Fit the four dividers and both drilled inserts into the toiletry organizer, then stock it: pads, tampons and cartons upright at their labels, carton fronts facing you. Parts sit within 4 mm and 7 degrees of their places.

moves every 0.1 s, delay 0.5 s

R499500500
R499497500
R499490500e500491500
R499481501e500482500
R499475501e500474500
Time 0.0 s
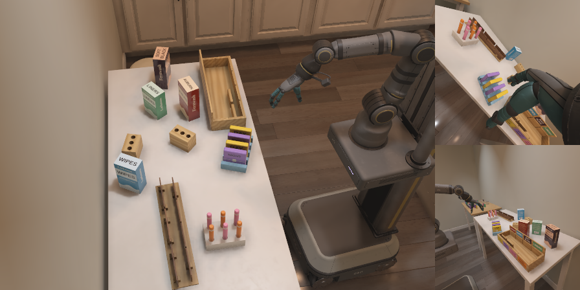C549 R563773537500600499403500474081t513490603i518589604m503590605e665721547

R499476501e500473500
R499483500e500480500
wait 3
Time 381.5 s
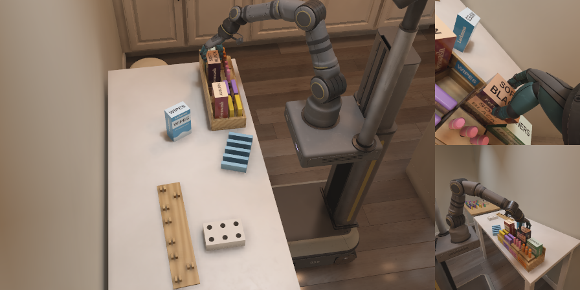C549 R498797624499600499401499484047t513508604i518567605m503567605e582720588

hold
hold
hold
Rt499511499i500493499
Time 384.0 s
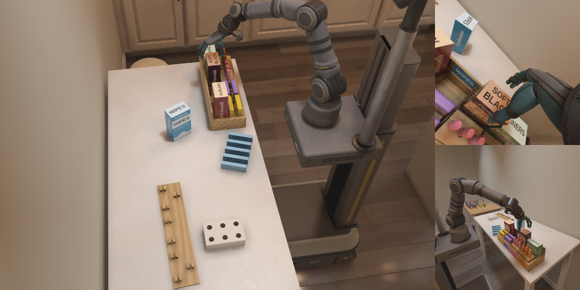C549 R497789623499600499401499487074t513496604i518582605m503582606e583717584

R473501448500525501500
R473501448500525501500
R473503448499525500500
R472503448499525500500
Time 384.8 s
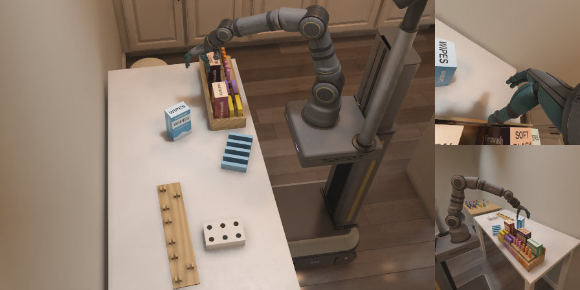C549 R482785593500600500407500537074t513496604i518582605m503582606e579714566

R477515456500522500500
R481519463499518500500
R487521475500513500500
R492520485
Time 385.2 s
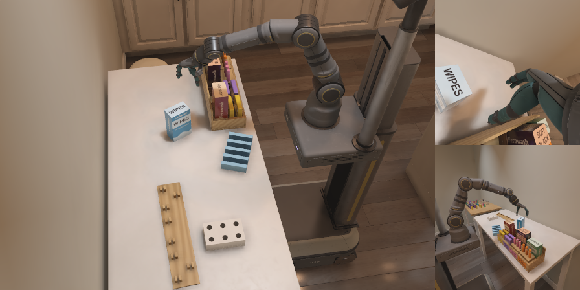C549 R473786576500600500421500562074t513496604i518582605m503582606e570719557

R496514493
hold
hold
hold
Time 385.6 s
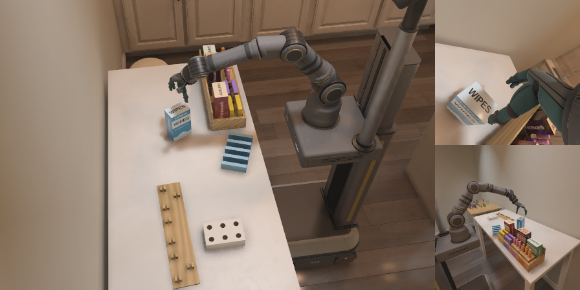C549 R466791562500600500438500579074t513496604i518582605m503582606e560727549

hold
R500501501
R501503501
R501506501
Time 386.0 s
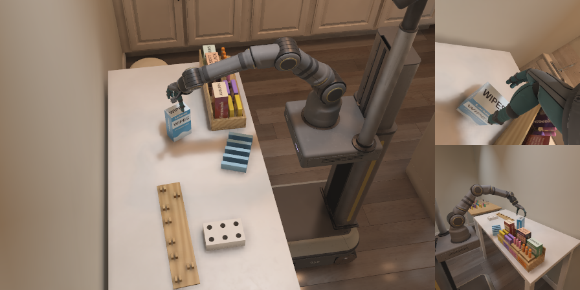C549 R464796559500600501442499581074t513496604i518582605m503582606e558730548

R501507501
R500507501
R500507501
R500507501
R500507501
R500507501499501500500
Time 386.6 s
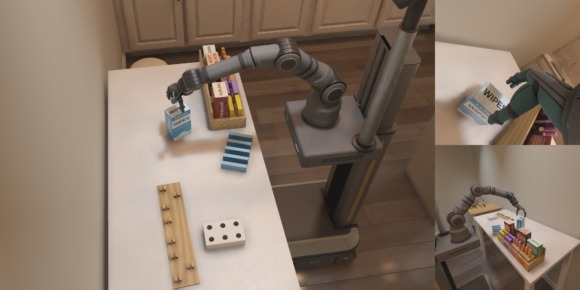C549 R465797559500600500442500581074t513496604i518582605m503582606e558730548

R500507501
R500508501
R500508500500500500500
R500508500
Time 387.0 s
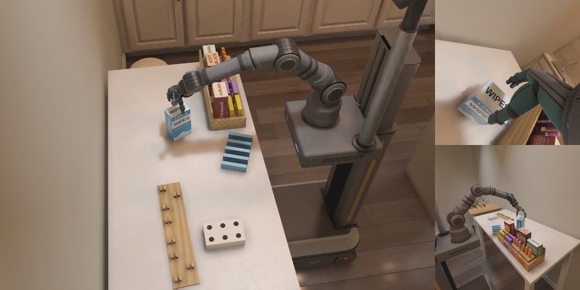C549 R465799559500600500442500581074t513496604i518582605m503582606e557730548

R500507500
R500507501
R500507501
R500507501
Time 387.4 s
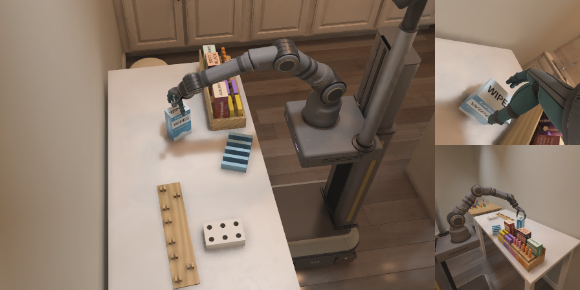C549 R465802559500600500443500582074t513496604i518582605m503582606e557731547

R500506500
R500505500
R500504500
hold
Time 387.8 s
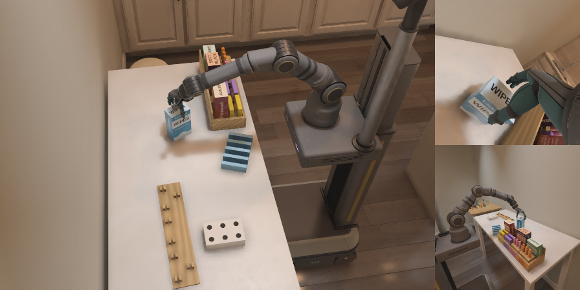C549 R465804559500600500442500582074t513496604i518582605m503582606e556732547

hold
hold
hold
Rt500506500i500495500m500496500
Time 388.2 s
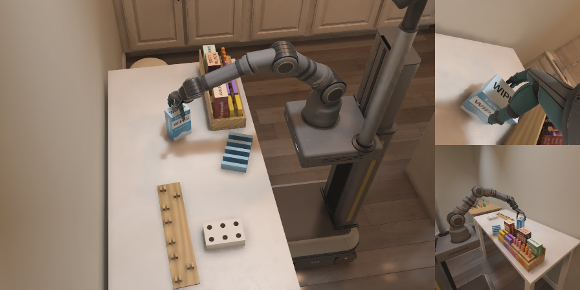C549 R465806559500600500442500582074t513496604i518582605m503582606e556732547

hold
Rm500496500
Rt500505500i500496500m500495500
Rt500505500i500496500m500495500
Rt500505500i500496500m500495500
Rt500505500i500496500m500495500
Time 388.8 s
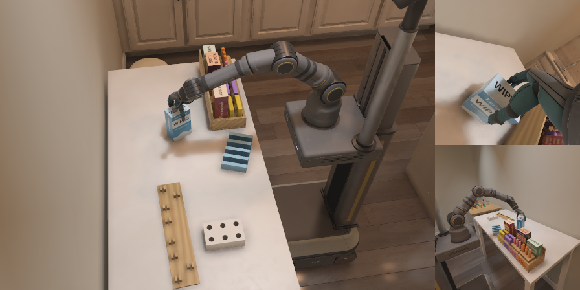C549 R465807559500600500442500582069t513499605i518580606m503581605e555733547

Rt500505500i500496500m500495500
Rt500505500i500495500m500495500
Rt500499500i500495500m500495500
Rt500501500i500500499m500499500
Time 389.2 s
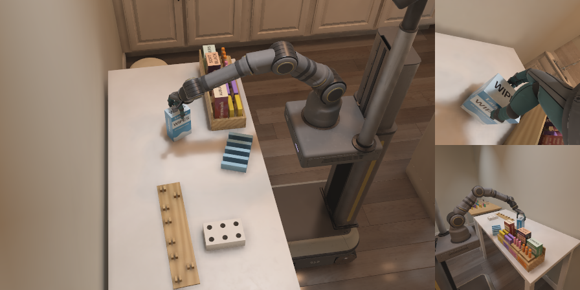C549 R465807559500600500442500582057t513505604i518575605m503575605e555733547

Rt500506500i500499500
Rt500512499i500497500m500499499
Rt500513499i500494500m500497499
Rm500496499
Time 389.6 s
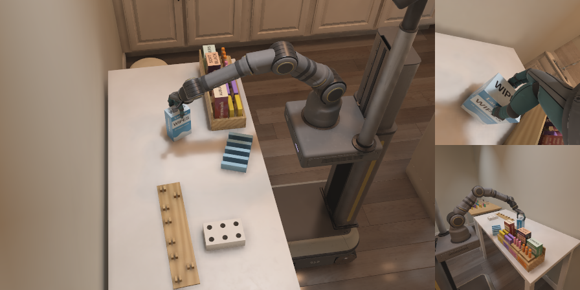C549 R465807559500600500442500582049t513508604i518570605m503570606e555733547

Ri500492499m500494499
Rt501511499
hold
hold
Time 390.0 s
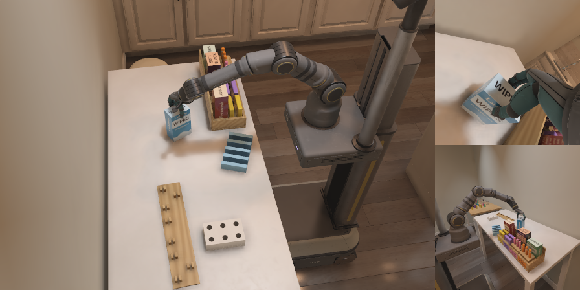C549 R465807559500600500442500582049t513509604i518570605m503570606e555733547

R500486501
R500472501
R500453501e510487509
R501441502500499500500
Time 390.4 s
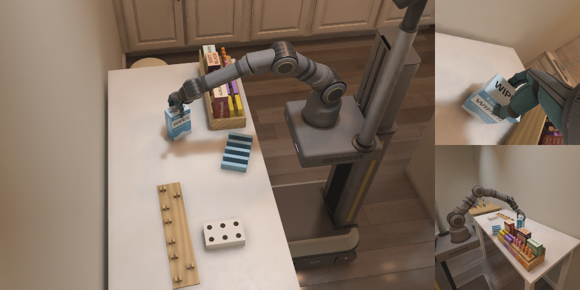C549 R465807559500600500442500582047t513510604i518569605m503570605e555733547

R503433504500498500500
R505430507500496500500
R508430509500493500500
R512432514500491500500
